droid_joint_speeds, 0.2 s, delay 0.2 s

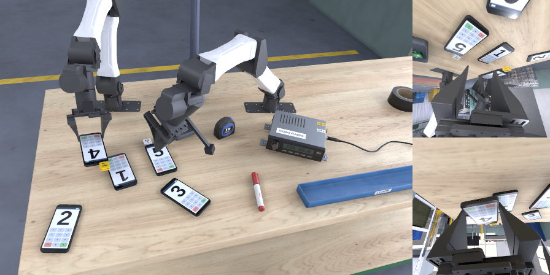R joints -7 -22 137 37 82 -25, 311 -326 69, 49 8 -87, -31 95 -9, 67. L joints 43 47 43 74 56 -80, 395 -98 112, -22 -56 -80, 80 -57 18, 50. Camera 1097 -57 765, -74 8 -66, 6 100 6

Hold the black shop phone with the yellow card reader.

[0.49, 0.07, -0.20, 0.15, 0.06, -0.23, 0.24, 0.00, 0.00, 0.00, 0.00, 0.00, 0.00, 0.34]
